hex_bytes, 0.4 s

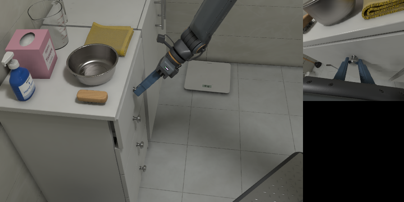R -84 851 860, -73 66 -19, 14 41 90, 34. Camera 898, -3 73 69, 100 5 0

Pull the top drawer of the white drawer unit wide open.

4FD80C51B7FE801802FF8
